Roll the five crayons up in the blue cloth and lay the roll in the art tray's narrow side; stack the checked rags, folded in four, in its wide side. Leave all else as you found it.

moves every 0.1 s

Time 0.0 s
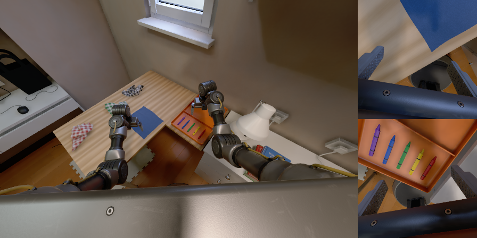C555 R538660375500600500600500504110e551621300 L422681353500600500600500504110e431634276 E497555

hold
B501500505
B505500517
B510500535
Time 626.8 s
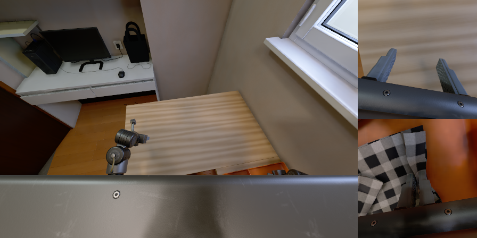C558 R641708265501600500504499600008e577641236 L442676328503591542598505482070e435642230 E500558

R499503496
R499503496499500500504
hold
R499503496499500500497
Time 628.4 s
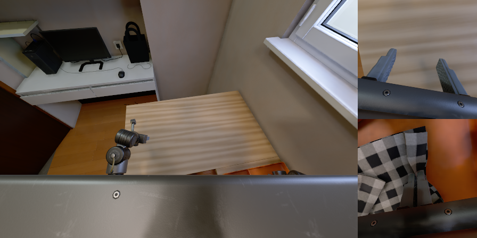C558 R641708264500600501504499600002e576642236 L442676328503591542598505482070e435642230 E500558

hold
hold
R499500498
R499498498
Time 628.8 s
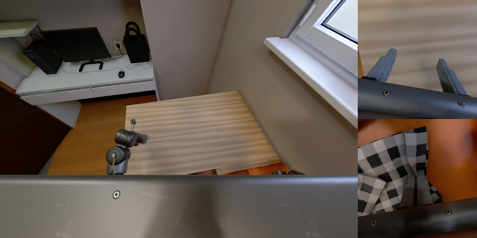C558 R641708264501600500504500600002e576642235 L442676328503591542598505482070e435642230 E500558

R500495499
R500492500
R500491501
R500492500
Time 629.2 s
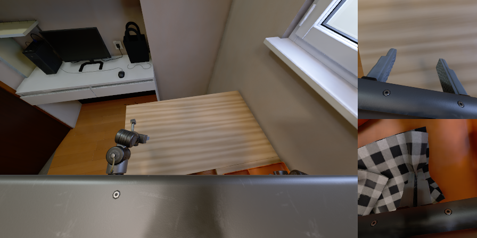C558 R641705263500600500504500600002e575642239 L442676328503591542598505482070e435642230 E500558

R500492500
R500492499
R500493499
R500495500
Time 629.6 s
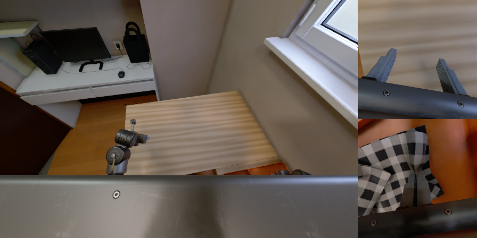C558 R641702263501600500504500600002e574642244 L442676328503591542598505482070e434642230 E500558

hold
hold
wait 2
R500501502
R500503504
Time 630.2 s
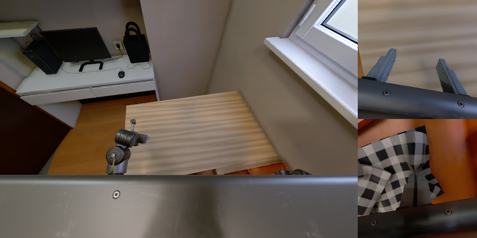C558 R641701263500600500504500600002e573642244 L442676328503591542598505482070e434642230 E500558

R500505505
R500506504
R500507501
R500508499
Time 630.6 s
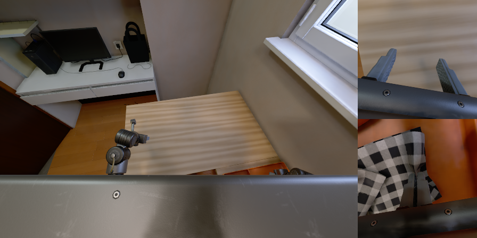C558 R641704265500600500504500600002e575642241 L442676328503591542598505482070e435642230 E500558

R500509497
R500507497
R500506498
R500505499
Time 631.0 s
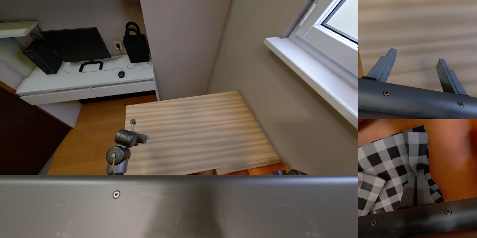C558 R641707264500600500504500600002e576642236 L442676328503591542598505482070e435642230 E500558

R500503499
R500502499499500500500
R500502499
R500502500
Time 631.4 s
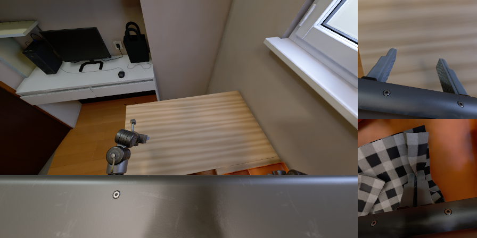C558 R641708264501600499504501600002e577641235 L442676328503591542598505482070e435642230 E500558

hold
R500502502
R500502504
R500502506
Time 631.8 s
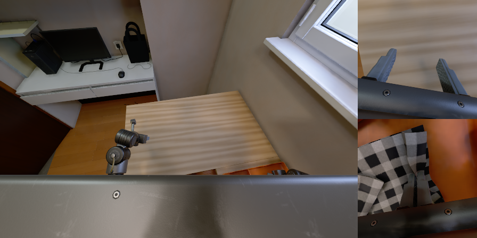C558 R641708265501600499504501600002e577641235 L442676328503591542598505482070e435642230 E500558

R500502508
R500502509
R500502510
R500502509
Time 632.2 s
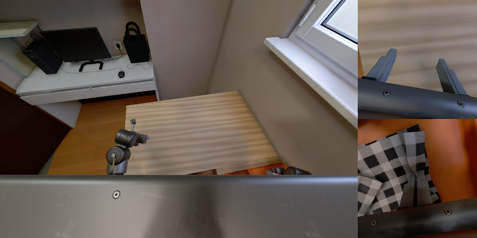C558 R641708268501600499504501600002e578641236 L442676328503591542598505482070e435642230 E500558

R500502509
R500502508
R500502506
R500502505
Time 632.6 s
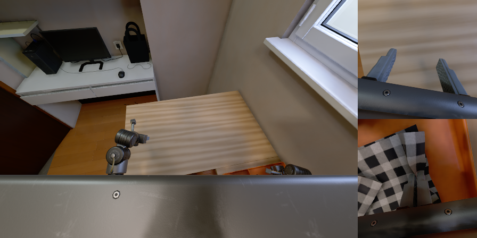C558 R641708270501600499504501600002e579641237 L442676328503591542598505482070e435642230 E500558

R500500503
R499498501
R500495500501500500500
R500493499
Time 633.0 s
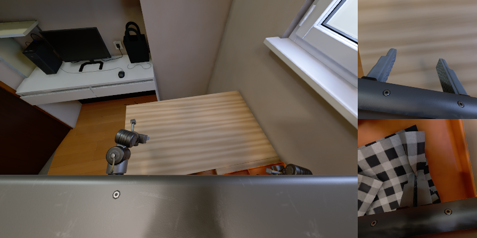C558 R641706271501600500504500600002e578641238 L442676328503591542598505482070e434642230 E500558

R499493496
R499494492
R500495489
R500496487
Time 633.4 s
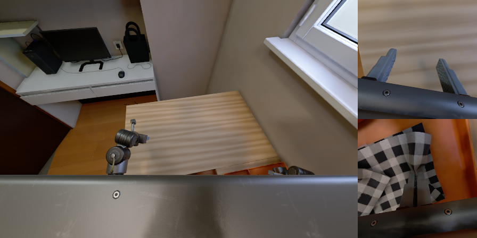C558 R641704267501600500504500600002e576642240 L442676328503591542598505482070e435642230 E500558

R500497488
R499498491
hold
R500500498
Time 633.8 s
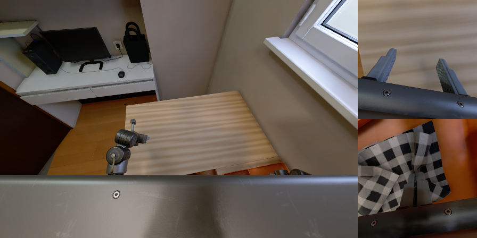C558 R641703264500600500504500600002e574642241 L442676328503591542598505482070e435642230 E500558

hold
hold
hold
R500501500
R500503499501500500500
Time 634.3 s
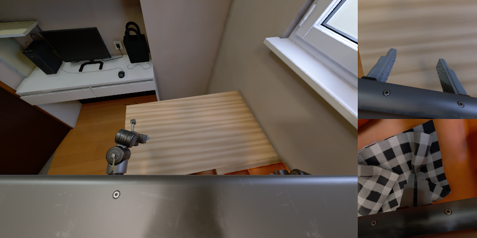C558 R641704264500600500504500600002e575642241 L442676328503591542598505482070e435642230 E500558

R500504498502500500500
R500505497502500500500
R499505498502500500500
R500504499502500500510
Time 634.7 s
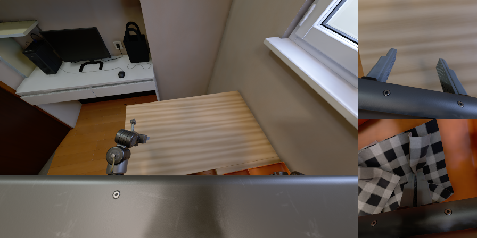C558 R641706263500600503504497600002e575642239 L442676328503591542598505482070e435642230 E500558

R500503501502500500507
R500501502502500500514
R500500503
R500499505502500500515
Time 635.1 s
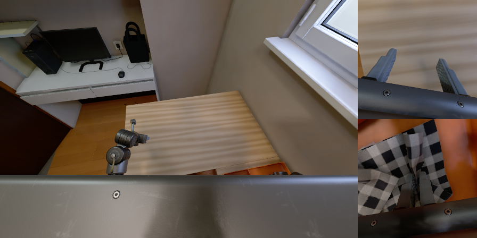C558 R641706264500600505504495600009e575642239 L442676328503591542598505482070e434642230 E500558

R500499505
R500500505501500500521
R500500504
R500500504501500500514
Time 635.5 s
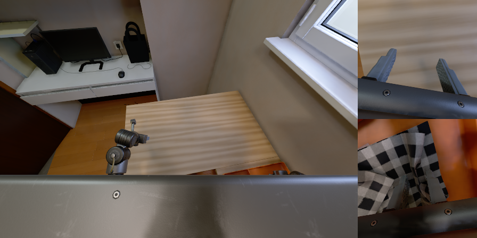C558 R641706266500600506504494600036e575642240 L442676328503591542598505482070e435642230 E500558

R500500505
R500500505500500500506
R500499504
R500499504500500500506
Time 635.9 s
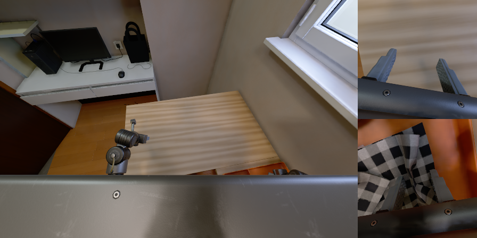C558 R641706268500600507504493600043e575642241 L442676328503591542598505482070e435642230 E500558

hold
R500500502
hold
hold
R500500500
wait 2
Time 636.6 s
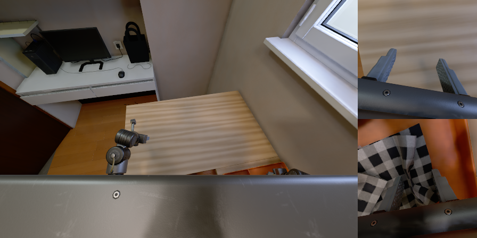C558 R641706269500600507504493600049e575642241 L442676328503591542598505482070e435642230 E500558

R500500499499500500496
R500500498497500500500
R500501497496500500500
R500501497496500500496
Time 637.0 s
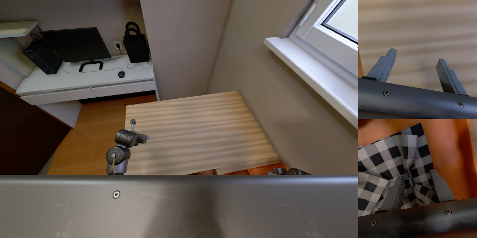C558 R641706268500600504504496600045e576642239 L442676328503591542598505482070e435642230 E500558

R500501497497500500500
R500501498497500500496
R499501498
R500500498500500500496
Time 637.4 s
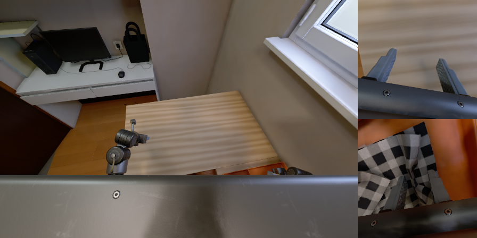C558 R641707267500600500504500600037e577641237 L442676328503591542598505482070e435642230 E500558

R500500497
R500500498500500500496
R499500498
R500500498500500500496
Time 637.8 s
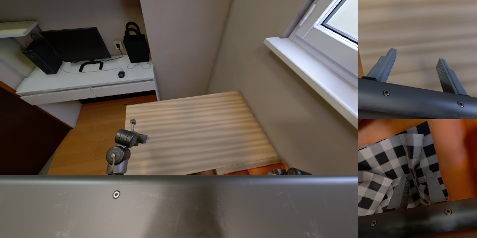C558 R641707266500600500504500600029e577642237 L442676328503591542598505482070e435642230 E500558

hold
R500500499500500500496
hold
R500500500500500500496
